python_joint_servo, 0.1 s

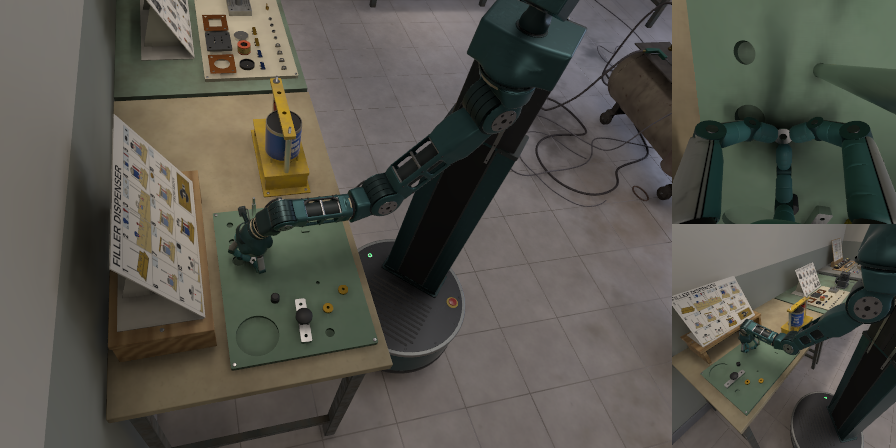R joints 39 35 63 -18 -61 -152, 488 -371 778, -1 0 -100, -45 89 0, 16, tips 0 -17 136, 14 8 136, -14 8 137. Torso joints 638. Base. Camera 1084 73 1974, -56 -22 -80, -51 85 13
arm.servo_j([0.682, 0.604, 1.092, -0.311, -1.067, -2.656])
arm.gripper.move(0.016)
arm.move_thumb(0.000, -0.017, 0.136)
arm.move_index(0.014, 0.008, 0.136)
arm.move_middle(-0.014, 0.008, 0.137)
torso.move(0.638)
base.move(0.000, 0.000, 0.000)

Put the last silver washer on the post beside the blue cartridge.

arm.servo_j([0.682, 0.604, 1.095, -0.312, -1.069, -2.656])
arm.gripper.move(0.001)
arm.move_thumb(0.000, -0.014, 0.134)
arm.move_index(0.010, 0.005, 0.133)
arm.move_middle(-0.010, 0.005, 0.134)
torso.move(0.663)
